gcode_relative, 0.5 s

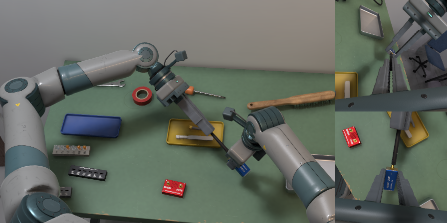R 593 242 101, -4 31 -95, 99 14 0, 27. L 579 342 149, 13 -86 -49, -60 -47 65, 6. Camera 56 -318 1395, 31 50 -81, 79 -61 -8

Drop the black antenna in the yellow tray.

T1 G91 G1 X12.1 Y8.0 Z-9.8 A-5.1 B-6.3 C25.7 S17.2
T2 G91 G1 X2.7 Y48.9 Z-13.9 A3.4 B-15.4 C4.2 S0.1
